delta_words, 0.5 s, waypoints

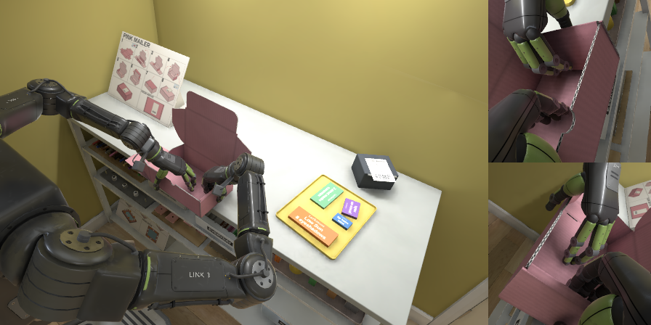R -50 713 625, -4 100 4, -77 -5 63, 23, tips 15 27 123, 21 64 124, 4 66 124, -13 67 121, -27 68 109. L -184 723 664, -6 100 -2, -99 -7 -13, 96, tips 16 8 123, 21 -104 125, 3 -105 126, -13 -107 122, -28 -103 103. Base. Camera 1565, 4 67 74, 100 -7 0

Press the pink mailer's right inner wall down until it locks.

R right 3 up 4 tipaway 2 tipleft 3 close 17t501507499i500499500m500499500r500500501l500497500 L down 1 away 1 tipaway 0 close 1t500499501i500498499m502503501l499500499 B500500500
